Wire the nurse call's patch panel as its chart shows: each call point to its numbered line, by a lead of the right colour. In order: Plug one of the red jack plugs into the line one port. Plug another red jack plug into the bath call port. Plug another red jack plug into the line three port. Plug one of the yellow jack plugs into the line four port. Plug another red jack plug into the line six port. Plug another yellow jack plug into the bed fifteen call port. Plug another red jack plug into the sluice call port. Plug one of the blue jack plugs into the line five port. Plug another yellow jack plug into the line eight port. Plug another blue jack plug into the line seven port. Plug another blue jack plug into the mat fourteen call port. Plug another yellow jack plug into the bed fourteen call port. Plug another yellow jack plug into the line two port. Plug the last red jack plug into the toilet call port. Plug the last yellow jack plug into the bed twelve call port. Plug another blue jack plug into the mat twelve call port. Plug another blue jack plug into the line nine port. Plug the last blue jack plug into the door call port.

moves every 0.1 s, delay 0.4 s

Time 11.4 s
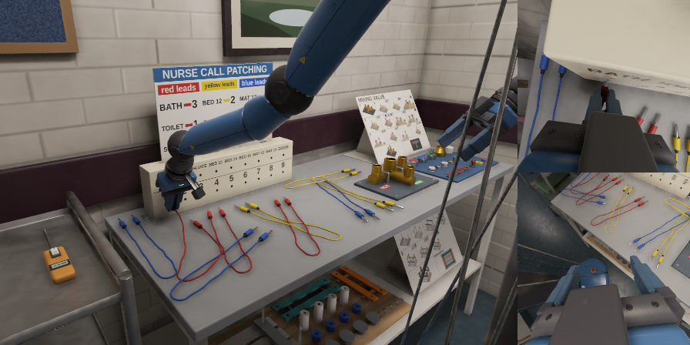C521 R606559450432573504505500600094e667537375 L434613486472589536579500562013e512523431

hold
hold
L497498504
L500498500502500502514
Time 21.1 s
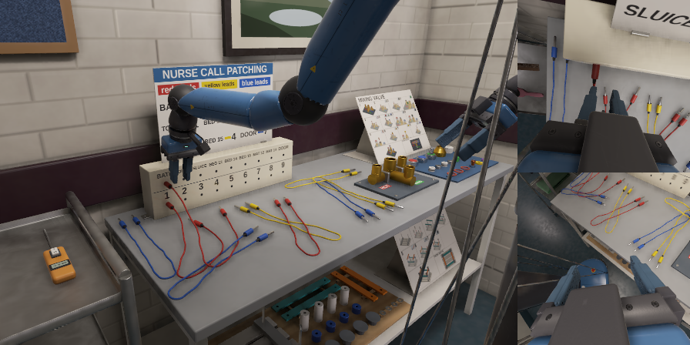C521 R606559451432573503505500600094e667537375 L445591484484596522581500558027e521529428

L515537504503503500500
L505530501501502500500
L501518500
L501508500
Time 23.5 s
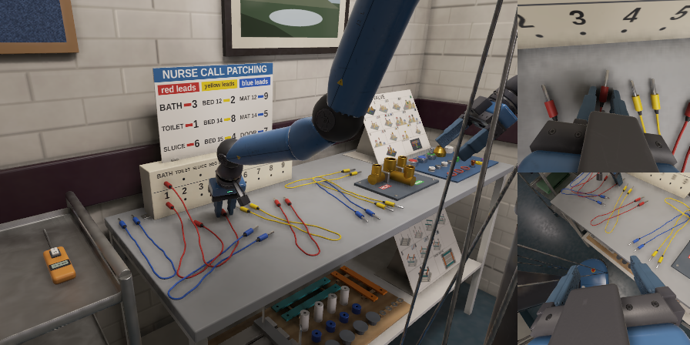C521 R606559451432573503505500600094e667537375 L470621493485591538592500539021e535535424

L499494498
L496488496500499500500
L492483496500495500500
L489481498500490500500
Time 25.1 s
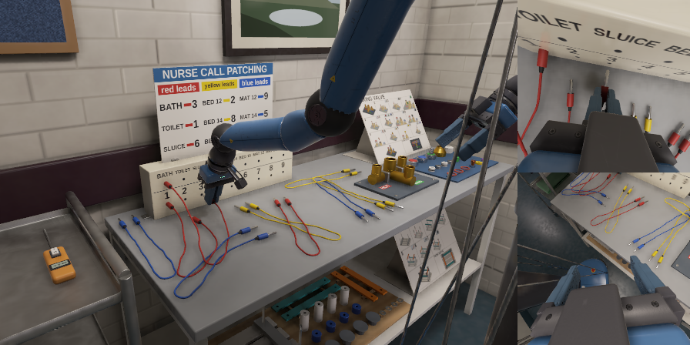C521 R606559451432573503505500600094e667537375 L461613497475591532578499562012e532533427

L495499507
L495499507
L494499507
L493499509
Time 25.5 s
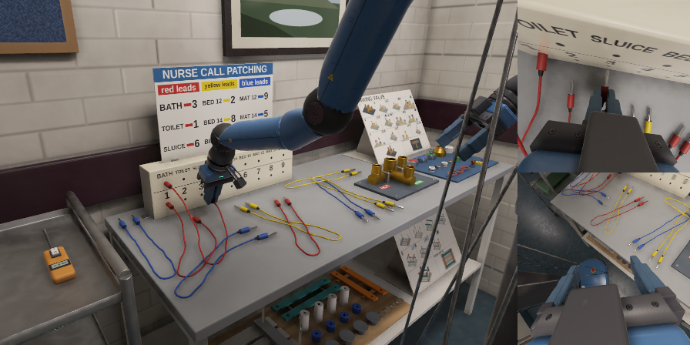C521 R606559451432573503505500600094e667537375 L460613498475591532579500561012e531532429

L492499511
L491500513
L490500513
L489500513
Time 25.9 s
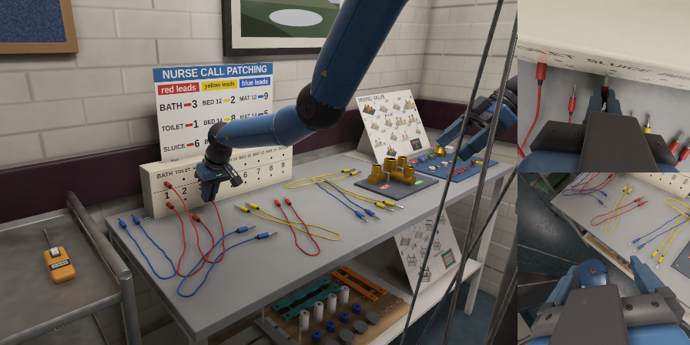C521 R606559451432573503505500600094e667537375 L457613501475591532579500561012e528530432

L490500512
L493500509
hold
hold
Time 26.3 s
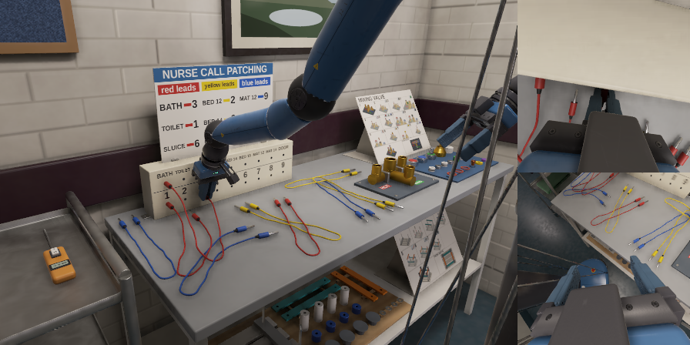C521 R606559450432573504505500600094e667537375 L455613504475592531579501561012e523527436

hold
L497500504
L500500500502500501514
L501499499
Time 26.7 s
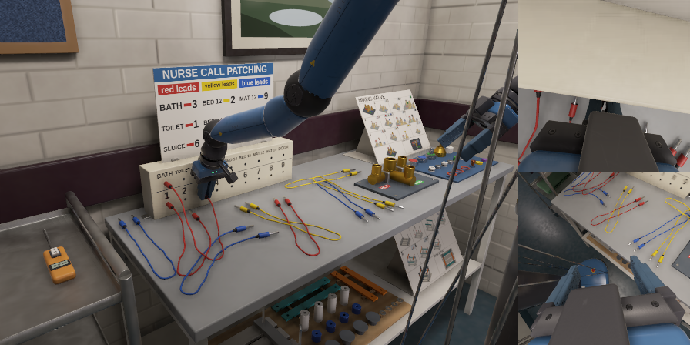C521 R606559450432573504505500600094e667537375 L454613505476592531579500561012e521526438

hold
L501499500
hold
hold
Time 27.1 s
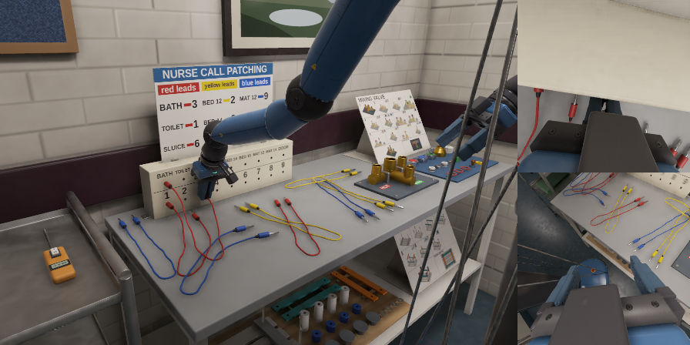C521 R606559451432573503505500600094e667537375 L454613505475592532579500562012e523527437

L500500499
L502497497
L505491493
L508478489
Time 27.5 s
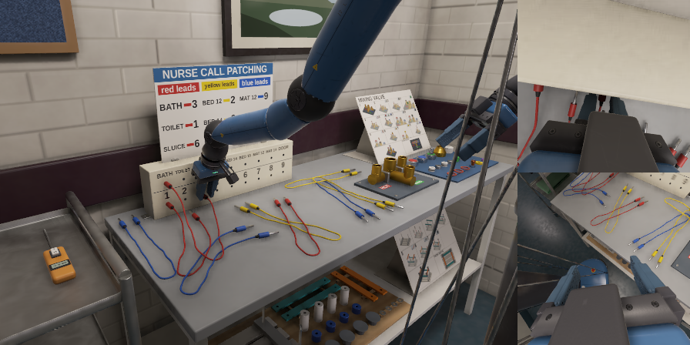C521 R606559451432573503505500600094e667537375 L455613505475591532579500561026e523527436

L510466488500499500503
L510462491500497500500
L511464496500496500500
L520473498500495500500
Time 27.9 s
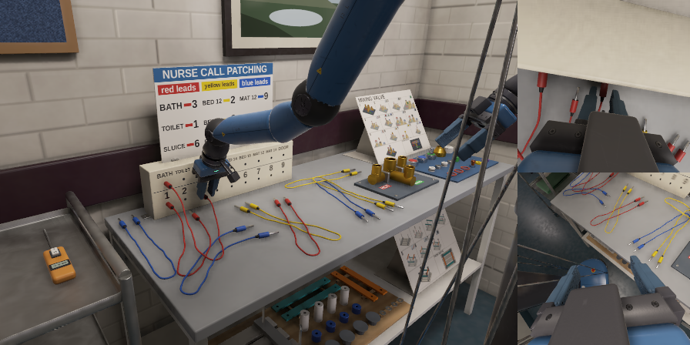C521 R606559451432573503505500600094e667537375 L456610503475591532579500561026e526529434

L533485497500495500500
L546498496500494500500
L551509495500492500500
L545521495500493500500
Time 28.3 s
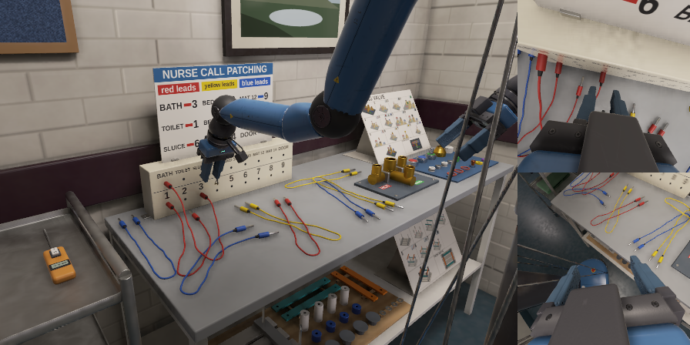C521 R606559451432573503505500600094e667537375 L461594499473591531576500565029e534534427

L534531496500495500500
L520535497
L508533499500499499500
L502524500
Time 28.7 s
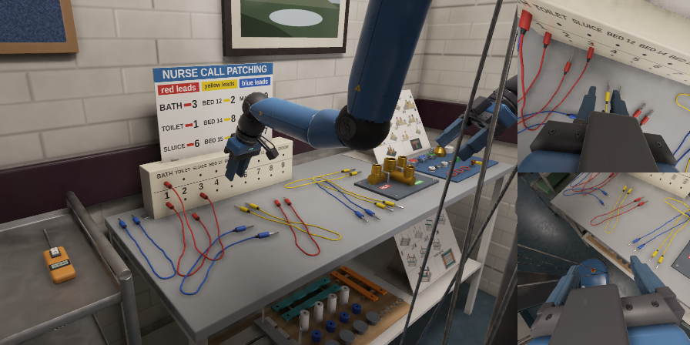C521 R606559451432573503505500600094e667537375 L481595497470591528569500572029e546537419

L501514500
L501506500
hold
hold
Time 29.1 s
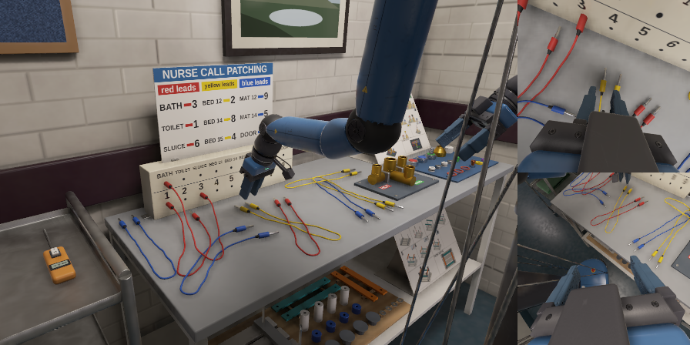C521 R606559451432573503505500600094e667537375 L488609496469591527566500575029e550538415

hold
L498504501
L497508502500499500500
L496513502
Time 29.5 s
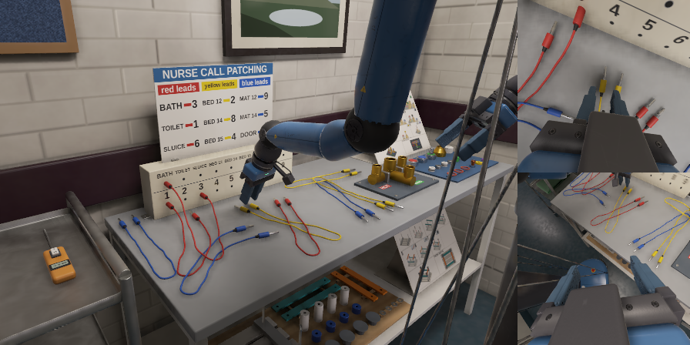C521 R606559451432573503505500600094e667537375 L489611496469591527566500575029e549538416

L496516503500498500500
L496515502
L497512501
L498508501
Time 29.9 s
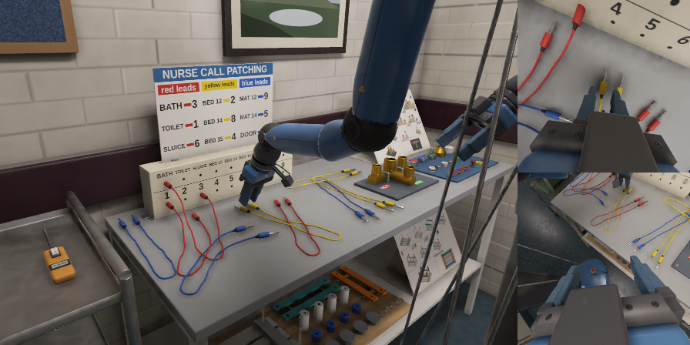C521 R606559451432573503505500600094e667537375 L488614497469591527566500575029e549538417

L499505501
hold
hold
L500500500500500500471
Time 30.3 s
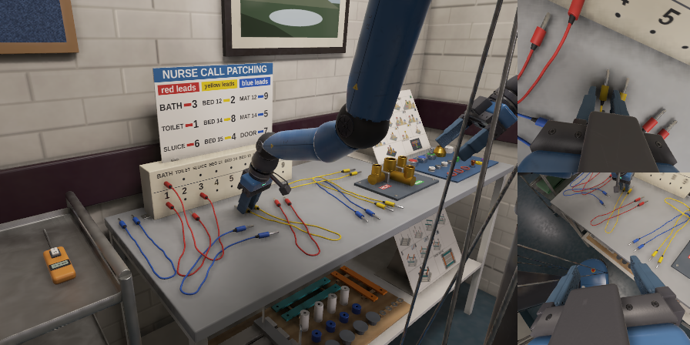C521 R606559451432573503505500600094e667537375 L486620498469591526564500576029e546537421

hold
hold
hold
hold
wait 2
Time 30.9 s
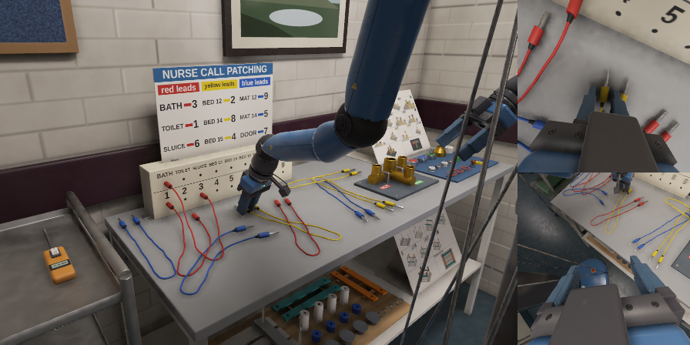C521 R606559451432573503505500600094e667537375 L486621498469591526564500576029e546537421

hold
L500499500
L500493500
L500484500500501500500
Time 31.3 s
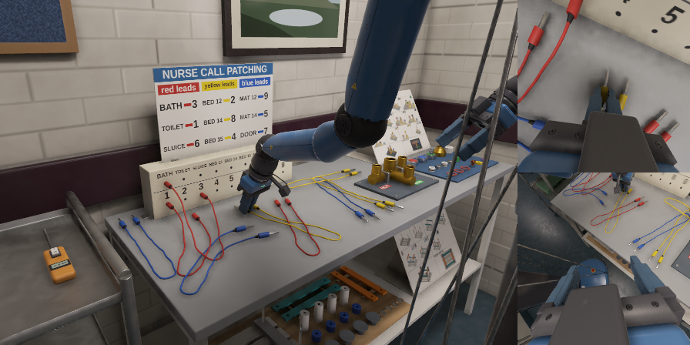C521 R606559451432573503505500600094e667537375 L486621498469591526564500576013e546537421

L496473502500505500500
L491467505500509500500
L481473510500511500500
L473485514500512500500
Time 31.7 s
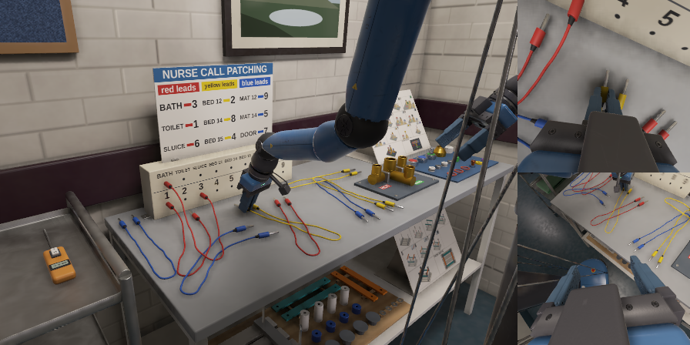C521 R606559451432573503505500600094e667537375 L486619498469591526565500576013e546537421

L472500515500509500500
L476511512500504500500
L486514507
L495512502
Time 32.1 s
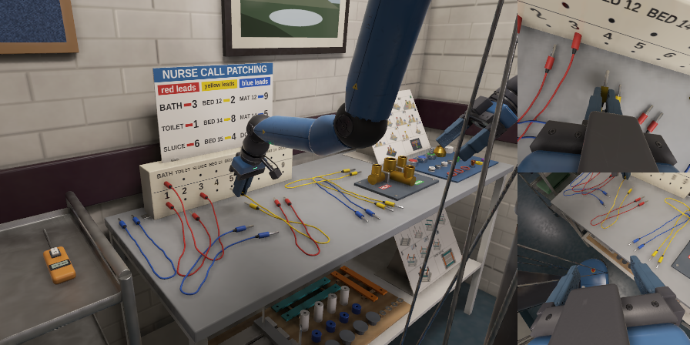C521 R606559451432573503505500600094e667537375 L480607501473591531575500567013e545537421

L500507499
hold
hold
hold
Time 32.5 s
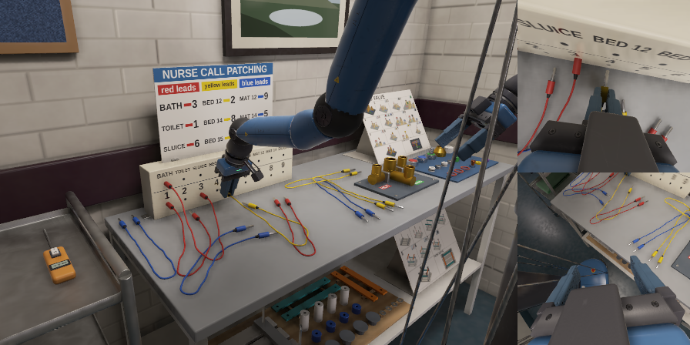C521 R606559451432573503505500600094e667537375 L472612506475591532578500562013e537534429

hold
hold
L499499503499501500500
L498499505498501499500
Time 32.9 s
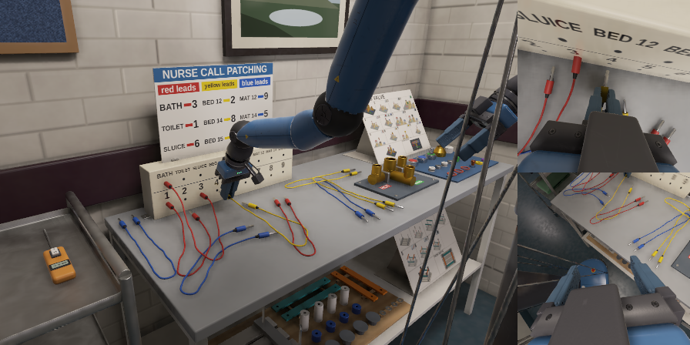C521 R606559451432573503505500600094e667537375 L472613505475591532578500562013e536533429

L496499506
L495500506
L494500507
L494500507
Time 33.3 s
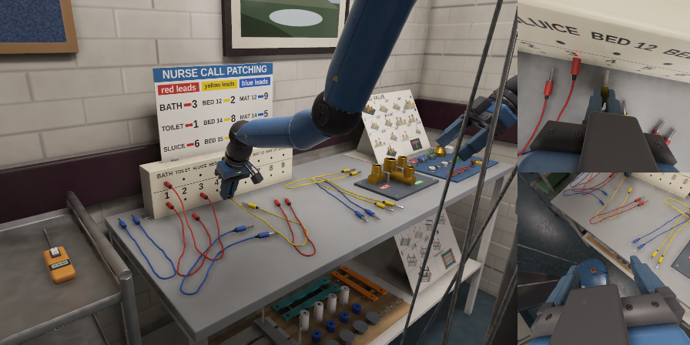C521 R606559451432573503505500600094e667537375 L471613506475592531579500561013e536533430

L492499510
L491500512
L491500512
L491500512
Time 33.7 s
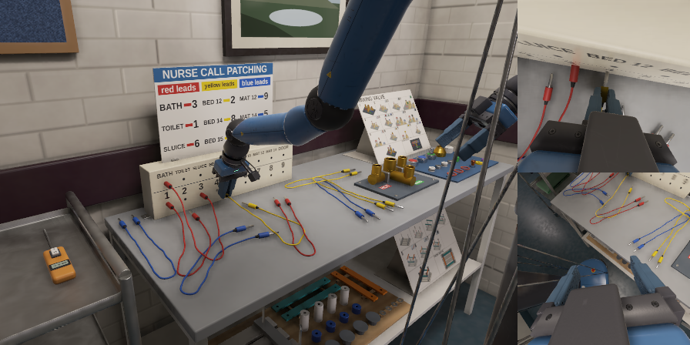C521 R606559451432573503505500600094e667537375 L469613509476592530579500561013e533531433

L490500514
L490500513
hold
hold
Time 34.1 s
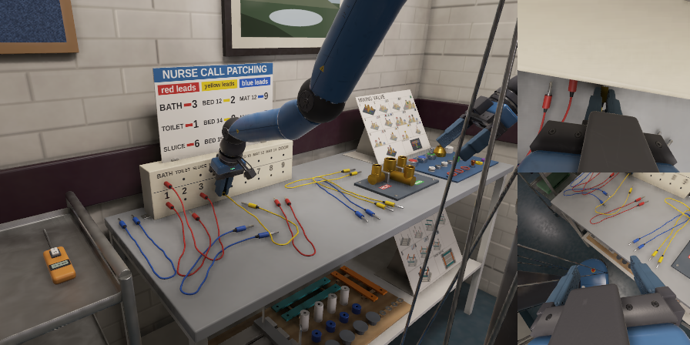C521 R606559451432573503505500600094e667537375 L467613512476592530579500561013e529529438

L497500504
L500500500502500501514
L501499500
L501499500
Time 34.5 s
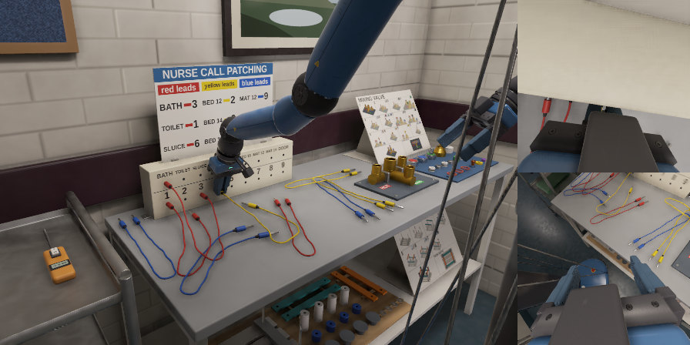C521 R606559450432573504505500600094e667537375 L465613514477593529579500562013e526526441

hold
L501498498
L503495495
L506492492
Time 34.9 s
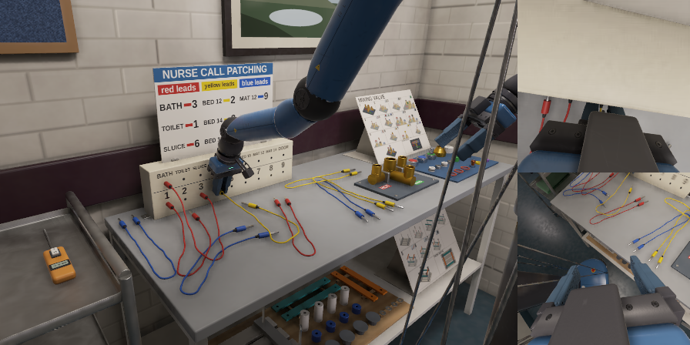C521 R605559451432573503505500600094e667537375 L465613514476592530579500562026e527528440

L509488489
L512485488500501500503
L520489492500504500500
L530495497500507500500
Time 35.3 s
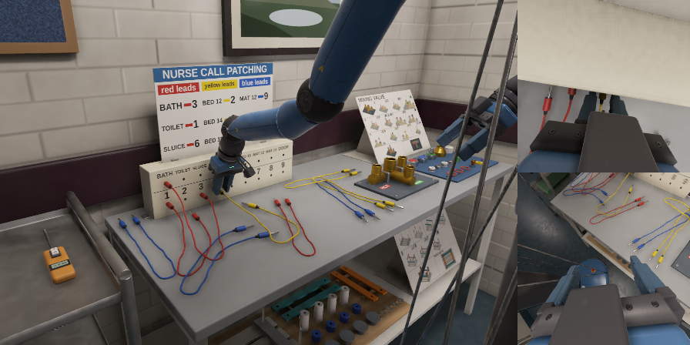C521 R606559451432573503505500600094e667537375 L467611512476592531579500561027e529528438

L543500499500513500500
L553502499501520500500
L559503499501523500500
L558503499501521500500
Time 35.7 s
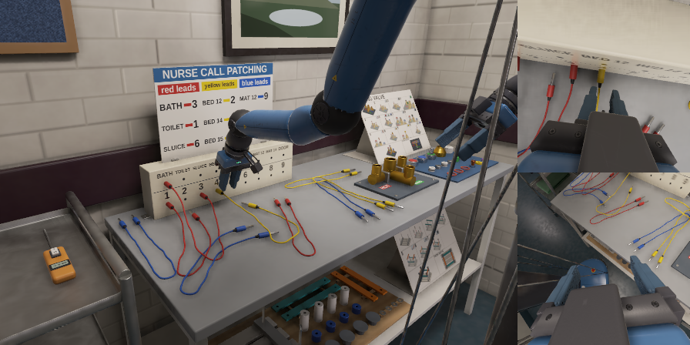C521 R606559451432573503505500600094e667537375 L474606508477592532581500558027e536533431

L550505499501514500500
L539508499501506500500
L524510499500502500500
L511509500
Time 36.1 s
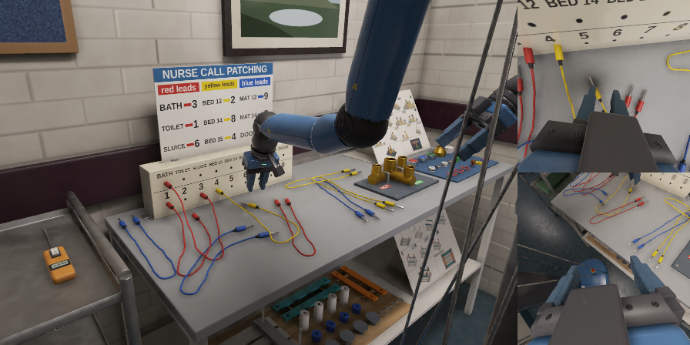C521 R606559451432573503505500600094e667537375 L497607508487592538595500532030e546537421

L504506500
hold
hold
hold
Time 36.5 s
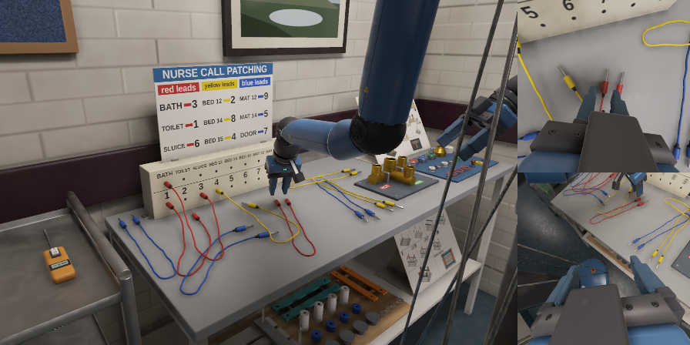C521 R606559451432573503505500600094e667537375 L512611508490591539597501524030e552538415

L499506501
L498513504501500499500
L498517505
L498518505
L499515503
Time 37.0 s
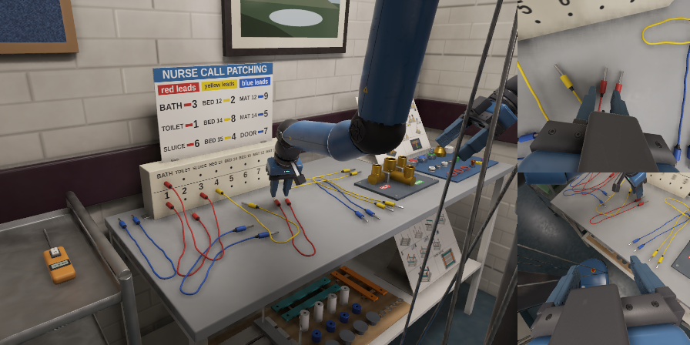C521 R606559451432573503505500600094e667537375 L512612508490591539597501524030e552538415

L500509501500500500470
L501503501
hold
hold
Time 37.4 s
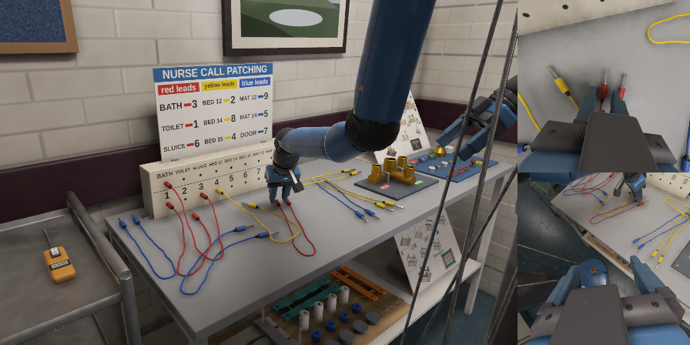C521 R606559451432573503505500600094e667537375 L511619509491591540597499524030e550538419

hold
hold
L499499499
L499494499
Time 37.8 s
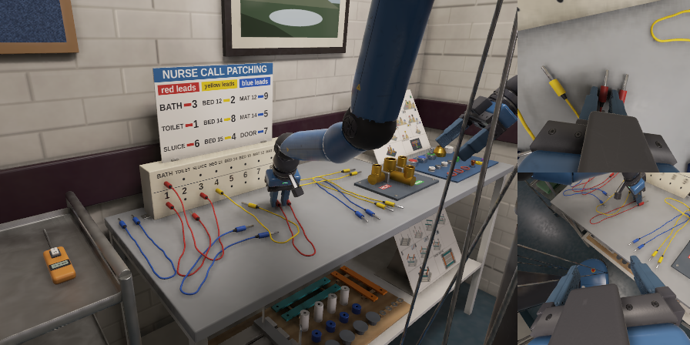C521 R606559451432573503505500600094e667537375 L512621510491591540597499524017e549537420

L500487500
L497478502500496500500
L493473505500491500500
L485474511500484500500
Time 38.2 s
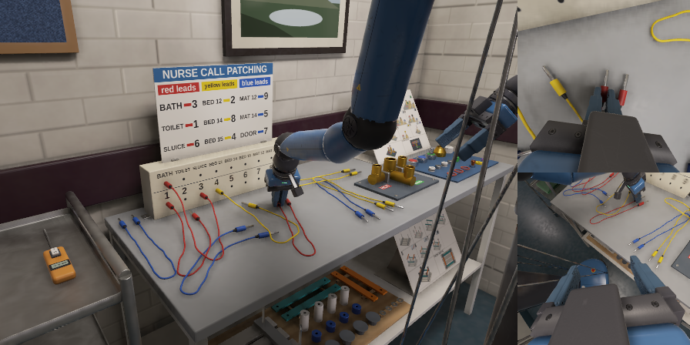C521 R606559451432573503505500600094e667537375 L511621510491591540597499524012e549537420

L477479516500479500500
L472488520500478500500
L472498521499480500500
L477506518499488500500
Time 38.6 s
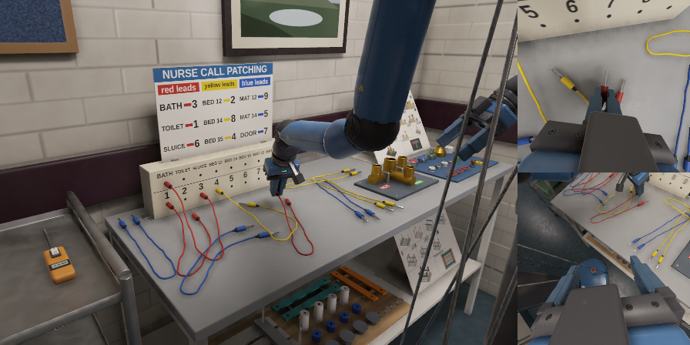C521 R606559451432573503505500600094e667537375 L509611511487591539594499533012e550538418

L483512513500495500500
L491513507
L497510502
L500506499
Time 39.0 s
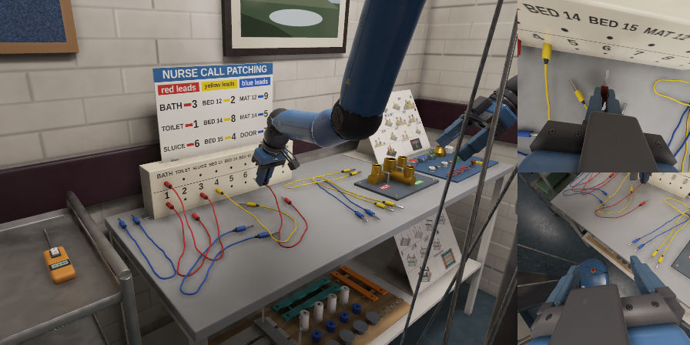C521 R606559451432573503505500600094e667537375 L497607520476591533580499560012e545535429

hold
hold
hold
L498500503500500501500
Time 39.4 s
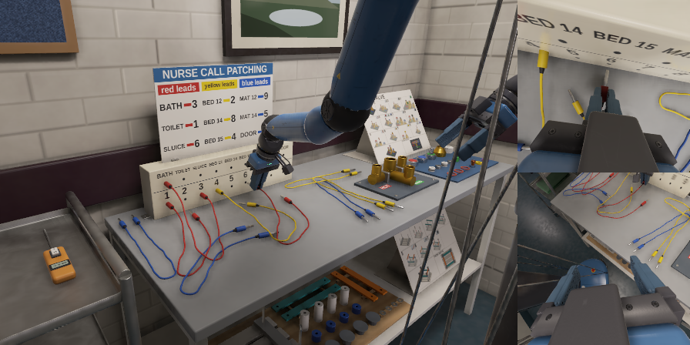C521 R606559451432573503505500600094e667537375 L494613523476591532579499562012e541533436

L496499506
L496498507
L496500506
L494500506
L493499507
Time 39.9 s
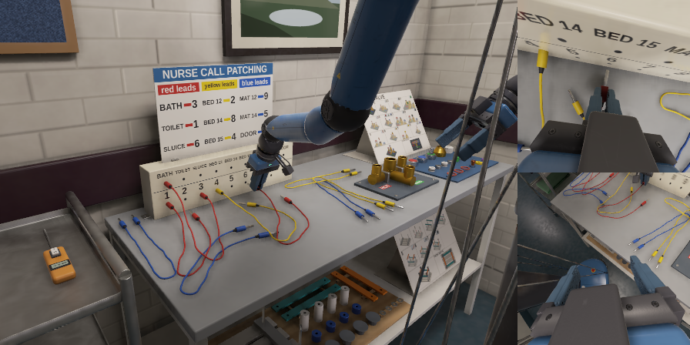C521 R606559451432573503505500600094e667537375 L494613523475591532579500562012e541532436

L493499509
L492499511500500501500
L490500513
L490499513
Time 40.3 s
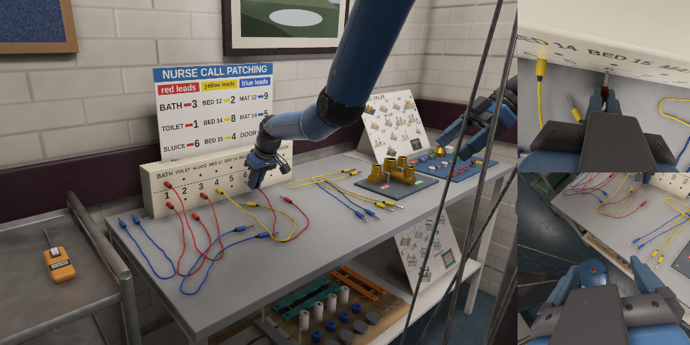C521 R606559451432573503505500600094e667537375 L491613526475591532579500562012e539531440

L489498515
L489499515
L492499511
hold
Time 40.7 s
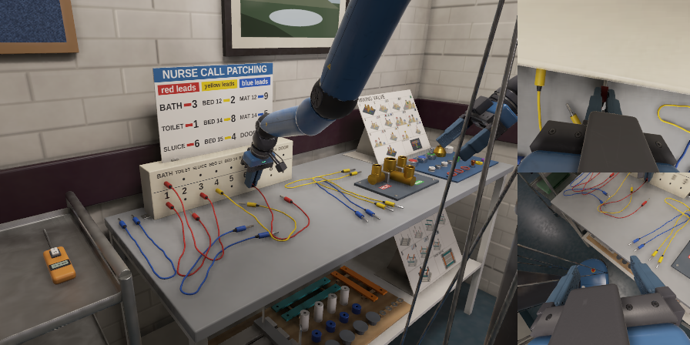C521 R606559451432573504505500600094e667537375 L489613529475592531579501561012e536528445

hold
hold
L497498505
L500499501502500501514
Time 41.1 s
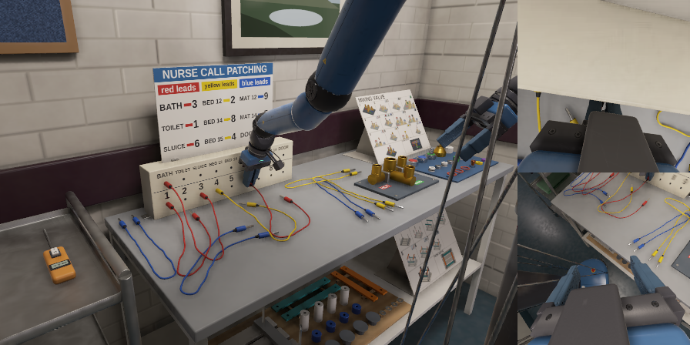C521 R606559450432573504505500600094e667537375 L488613531476592530579501561012e534525449

L501499500502500501500
hold
L501499499
L501498498
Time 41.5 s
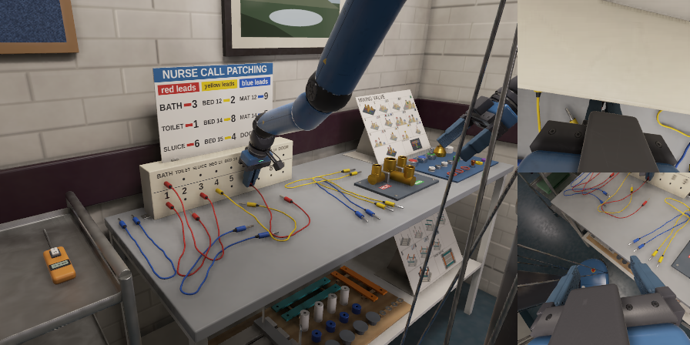C521 R606559451432573503505500600094e667537375 L488613531476592530579501561012e534526448

L504495495
L507492492
L508488489
L508485487500498500503
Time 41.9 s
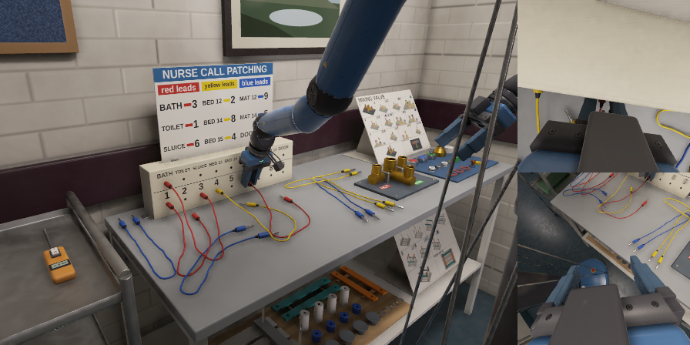C521 R606559451432573503505500600094e667537375 L488613531475591532579500561026e535527447

L506489485498492499500
L503495483497484497500
L501499480496475495500
L501502476494469493500
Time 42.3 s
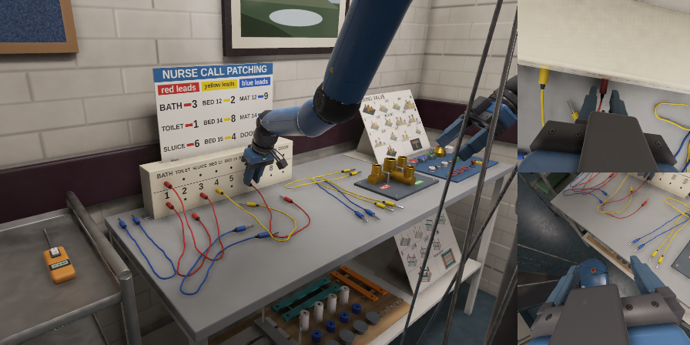C521 R606559451432573503505500600094e667537375 L490609528475591532579500561026e539530441

L501502476495470492500
L501503477497474493500
L502506476498483496500
L503508477499492498500
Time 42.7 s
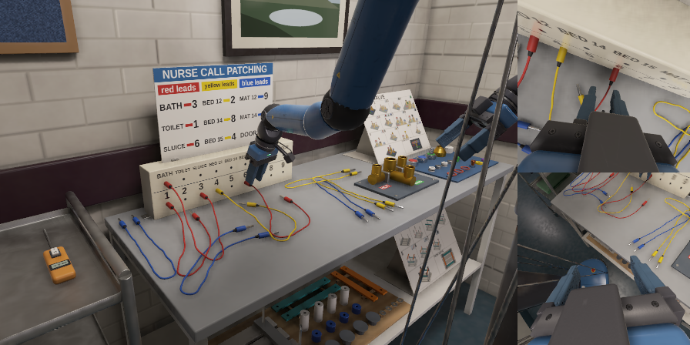C521 R606559451432573503505500600094e667537375 L492606520472594522562500578029e541532437

L503510484
L501510493
L500507498
hold
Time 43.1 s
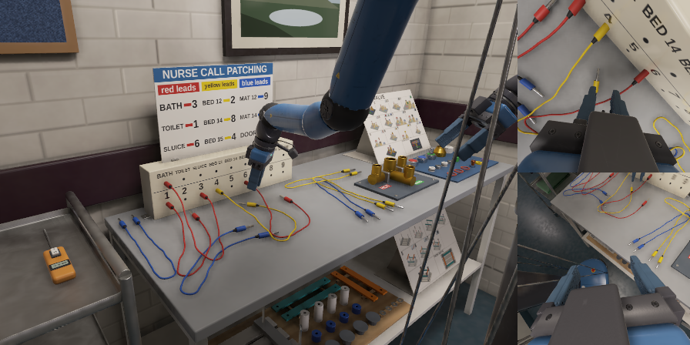C521 R606559451432573503505500600094e667537375 L493608509476597507529500596029e541533435

hold
hold
L498504501
L495509502
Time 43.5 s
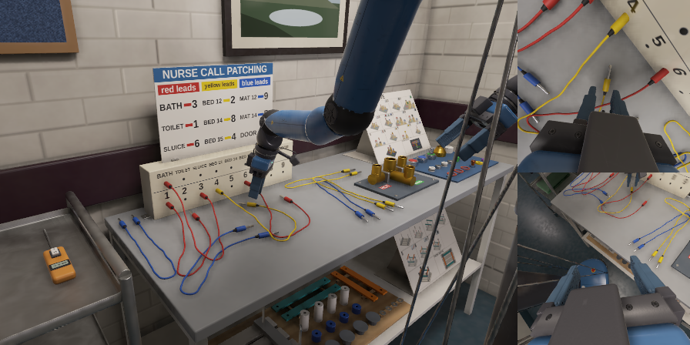C521 R606559451432573503505500600094e667537375 L493612505477597507527500596029e542534433

L495512503
L496514504500501500500
L498514503
L500511502
